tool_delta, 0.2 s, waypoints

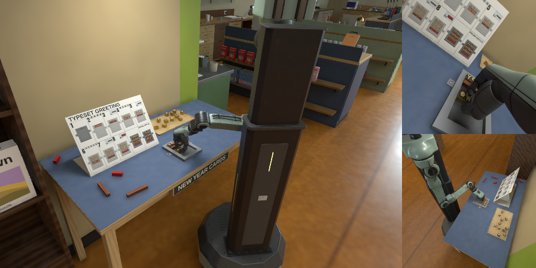R -79 806 1180, -3 100 3, -71 -4 70, 13, tips 19 34 148, 21 77 150, 8 54 76, -13 51 67. Base. Camera 835, 2 51 86, 100 -4 0

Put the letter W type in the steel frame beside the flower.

R500501485500500499504t500497500i500503500m500500501r500500500 B500500500
